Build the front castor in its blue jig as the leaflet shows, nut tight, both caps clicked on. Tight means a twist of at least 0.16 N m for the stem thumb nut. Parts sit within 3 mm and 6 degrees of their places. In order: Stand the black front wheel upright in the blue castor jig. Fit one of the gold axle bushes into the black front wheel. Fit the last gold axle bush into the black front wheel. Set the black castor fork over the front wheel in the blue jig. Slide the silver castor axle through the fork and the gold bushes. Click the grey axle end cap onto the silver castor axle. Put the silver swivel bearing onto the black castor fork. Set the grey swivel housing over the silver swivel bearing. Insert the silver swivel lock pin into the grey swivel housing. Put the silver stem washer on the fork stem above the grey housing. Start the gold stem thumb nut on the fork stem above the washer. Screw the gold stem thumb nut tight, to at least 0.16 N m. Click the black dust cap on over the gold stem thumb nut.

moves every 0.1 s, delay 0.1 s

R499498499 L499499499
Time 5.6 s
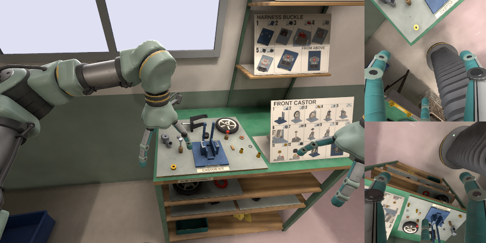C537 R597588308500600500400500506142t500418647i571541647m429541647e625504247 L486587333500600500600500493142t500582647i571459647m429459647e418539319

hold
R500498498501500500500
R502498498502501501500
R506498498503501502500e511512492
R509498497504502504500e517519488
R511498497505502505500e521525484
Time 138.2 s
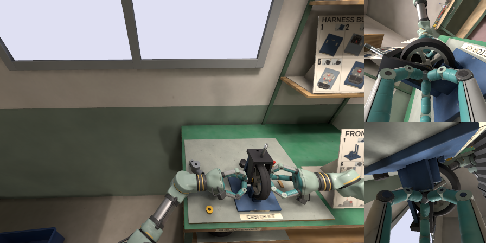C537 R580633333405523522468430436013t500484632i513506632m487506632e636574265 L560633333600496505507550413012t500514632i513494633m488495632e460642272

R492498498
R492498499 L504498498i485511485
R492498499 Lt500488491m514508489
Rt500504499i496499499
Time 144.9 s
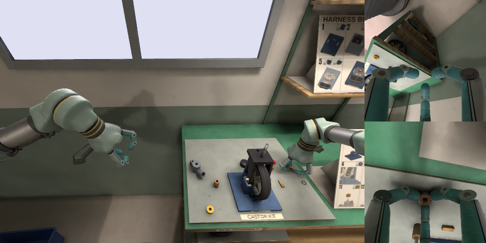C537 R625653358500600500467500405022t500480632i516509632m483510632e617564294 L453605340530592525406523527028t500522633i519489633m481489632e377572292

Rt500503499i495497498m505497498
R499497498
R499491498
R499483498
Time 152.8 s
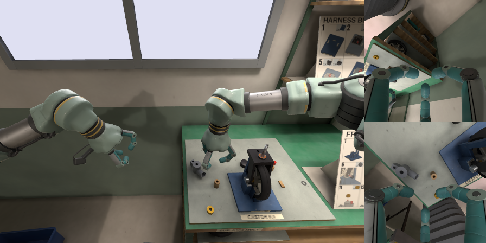C537 R526621345500600498544498410046t500468633i527515632m473515632e584540312 L453606340530592525406523527028t500522633i519489633m481489632e378573292

R472546536502492500500
R476541531502493501500
R481533525501495501500
R488521516
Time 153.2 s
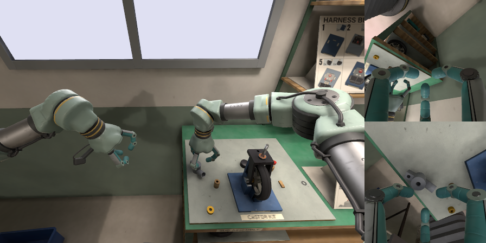C537 R518635355500600499550499414046t500468633i527515632m473515632e572551317 L453606340530592525406523527028t500522633i519489633m481489632e378573292

R494511508501498500500
hold
hold
R501499499
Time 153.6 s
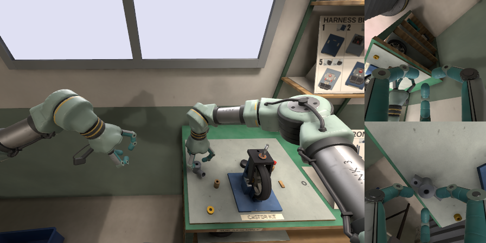C537 R517638358500600500552499415046t500468633i527515632m473515632e569554317 L453606340530592525406523527028t500522633i519489633m481489632e378573292

hold
R501500499
R503506499
R504513498
R505518498
R504517499
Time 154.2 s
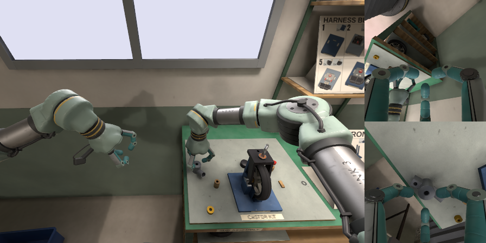C537 R517640358500600499552499415046t500468633i527515632m473515632e569556317 L453606340530592525406523527028t500522633i519489633m481489632e378573292

R502512499
hold
hold
hold
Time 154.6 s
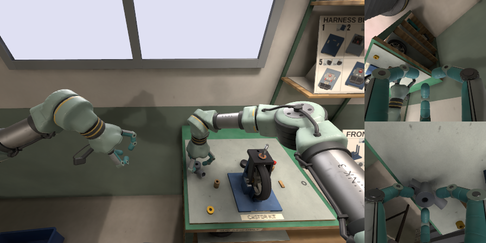C537 R517644358500600500552499415046t500468633i527515632m473515632e569558318 L453606340530592525406523527028t500522633i519489633m481489632e378573292

hold
Rt500504499i497498500m503498500
Rt500511499i491495500m510495500
Rt500511500
Rt500505500i496498500m504498500
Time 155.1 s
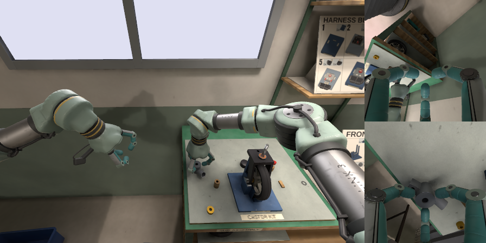C537 R517644358500600500552500415035t500475632i522513632m478513633e569558318 L453606340530592525406523527028t500522633i519489633m481489632e378573292

Rt500500499i498499498m503498498
Rt500504496i492495494m508495494
Rt500509494i487493491m513492491
Ri487493492
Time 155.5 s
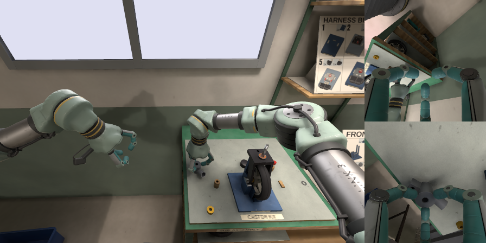C537 R517644358500600500552499415033t500475632i521512632m479512632e569558318 L453606340530592525406523527028t500522633i519489633m481489632e378573292

hold
Ri488493494
R501497499
R501492499m513494493
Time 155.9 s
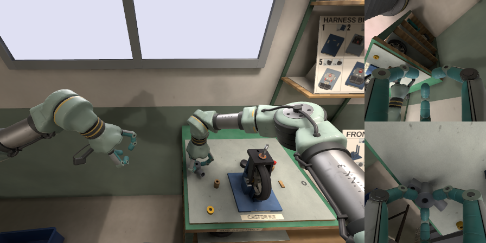C537 R517644358500600500552500415032t500476632i520512631m479511632e569558318 L453606340530592525406523527028t500522633i519489633m481489632e378573292

R502485499501501501500
R504474498
R509463497501503500500
R518452495500505500500
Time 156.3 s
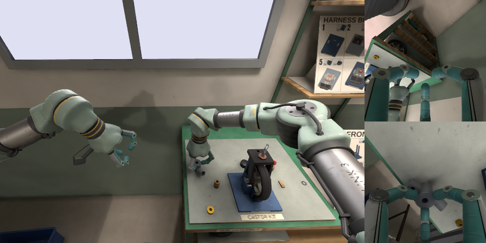C537 R518640358500600500551500414032t500476632i520512632m479512632e571554317 L453606340530592525406523527028t500522633i519489633m481489632e378573292

R526444495500507500500
R532439494500509500500
R535437493500510500500
R537437493499510500500e528458482
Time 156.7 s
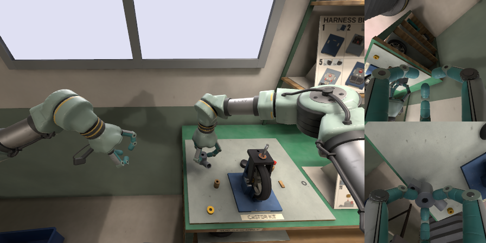C537 R525624357500600501545501411032t500476632i520512632m479512632e580542314 L453606340530592525406523527028t500522633i519489633m481489632e378573292

R537437492499510500500
R537437493499510500500
R537436492500510500500
R538437492500511500500
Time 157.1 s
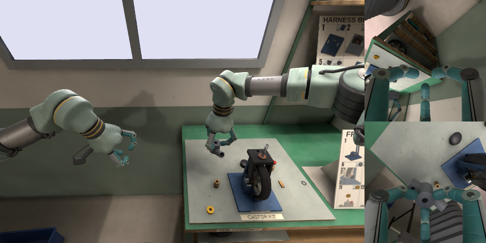C537 R536605355500600500535500406032t500476632i520512632m479512632e588529307 L453606340530592525406523527028t500522633i519489633m481489632e378573292

R540439491500511500500
R545444490500511500500
R550450487500511500500
R557462484500511500500
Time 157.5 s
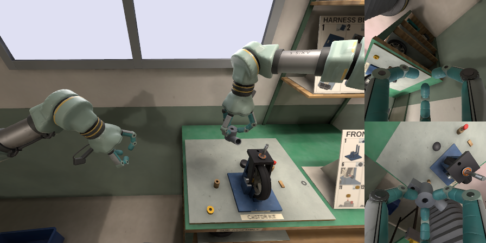C537 R548587353500600501524501403032t500476632i520512632m479512632e597520298 L453606340530592525406523527028t500522633i519489633m481489632e378573292

R561474479499511500500
R558487473499511500500
R550497468499511500500
R533507470500508500500
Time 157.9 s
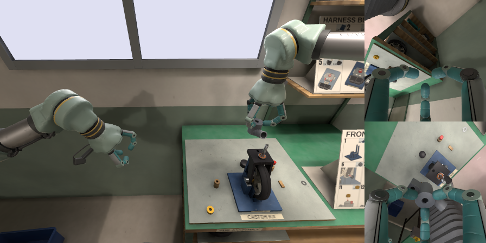C537 R566579347500600500512500401032t500476632i520512632m479512632e609517288 L453606340530592525406523527028t500522633i519489633m481489632e377573292

R517514476500506500500i489492493
R505513485
hold
R499503496
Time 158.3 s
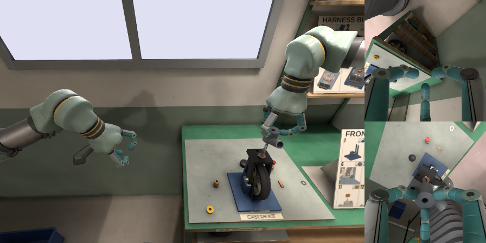C537 R572583340499600500506500400032t500476632i521512632m479512632e615520284 L453606340530592525406523527028t500522633i519489633m481489632e377573293

hold
hold
hold
hold
hold
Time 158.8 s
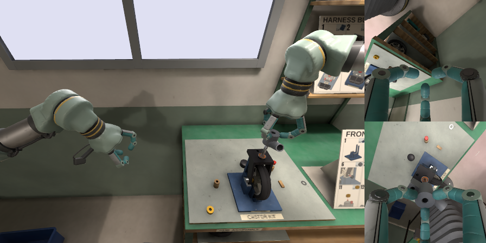C537 R572583340499600500506500400032t500476632i521512632m479512632e615520284 L453606340530592525406523527028t500522633i519489633m481489632e377573292

R499502500500496500500
R499506500500494499500
R499510500500494499500
R499512499
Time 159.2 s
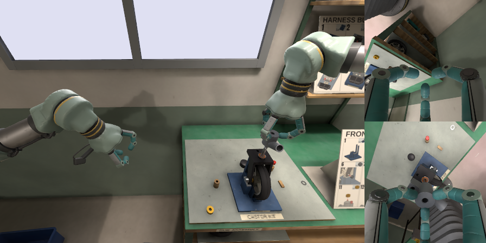C537 R571585340500600500510500401032t500476632i521512632m479512632e615520284 L453606340530592525406523527028t500522633i519489633m481489632e377573292

R500509499501498500500
hold
hold
hold
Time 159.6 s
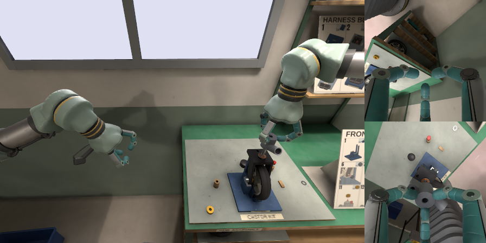C537 R571588340500600501512501401032t500476632i521512632m479512632e616522285 L453606340530592525406523527028t500522633i519489633m481489632e377573292

hold
R500506498
R500514499
R500521499
R500523499
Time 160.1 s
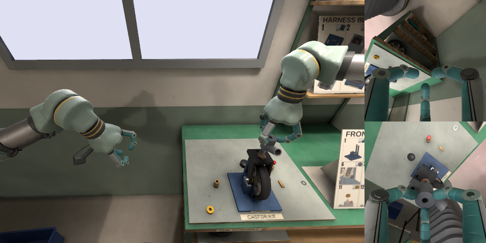C537 R571590340500600501512501401032t500476632i521512632m479512632e616524285 L453606340530592525406523527028t500522633i519489633m481489632e377573292

R500522498
R500520498
R500516498
R500513499
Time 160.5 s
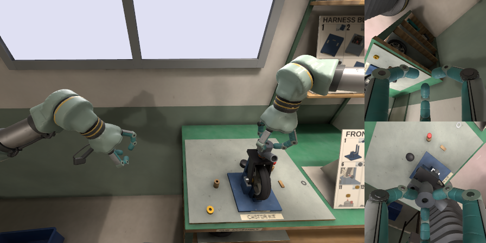C537 R571597340500600501512501401032t500476632i521512632m479512632e617527286 L453606340530592525406523527028t500522633i519489633m481489632e377573292

R500508499
hold
hold
hold
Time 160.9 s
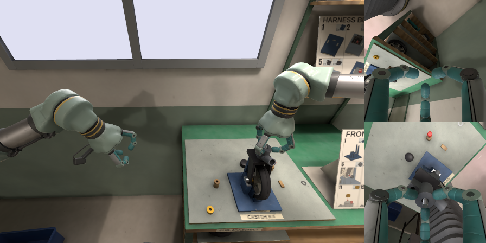C537 R571600340500600501512501401032t500476632i521512632m479512632e617529287 L453606340530592525406523527028t500522633i519489633m481489632e377573292

hold
Rt500507496i491494495m510496495
Rt500502499i497498499m504498499
Rt500499500i501500500m499500500
Rt500498500i502501500m498501500
Rt500497500i502502500m497502500
Rt500496500i503502500m497502500
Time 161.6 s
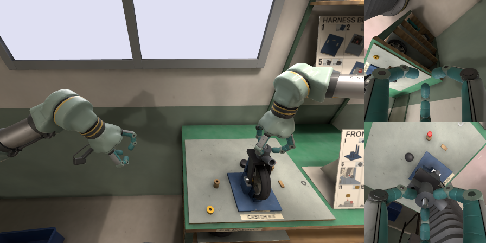C537 R571600340500600501512501401036t500474632i523513632m477513632e617529287 L453606340530592525406523527028t500522633i519489633m481489632e377573292

Rt500495500i505503500m496503500
Ri504502500
hold
R500493499
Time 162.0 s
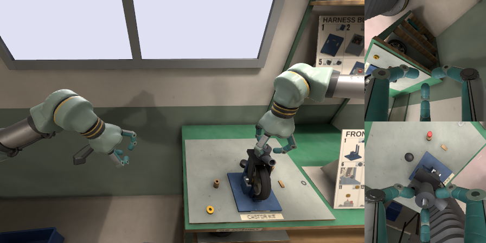C537 R571600340500600501512501401046t500469632i527515632m473515632e617529287 L453606340530592525406523527028t500522633i519489633m481489632e377573292

R501487498
R506478495500501500500
R514475489500502500500
R529482479500505500500e518492475
